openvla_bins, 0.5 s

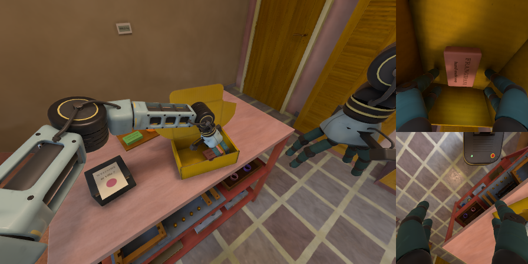R 297 69 364, 0 75 66, -99 -11 13, 112, tips 19 -66 131, 19 66 131, -19 66 131, -19 -66 131. L 81 73 651, 31 57 76, -53 -55 64, 79, tips 19 47 131, 19 -48 131, -19 -47 131, -19 51 130. Base. Head 10 41. Camera 510, 0 -75 -66

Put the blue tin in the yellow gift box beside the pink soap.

128 128 128 128 128 128 255 128 128 128 128 128 128 128 128 128 128 128 128 112 96 85 124 124 125 181 128 128 128 128 128 128 128 128 128 128 128 128 128 128 128 128 128
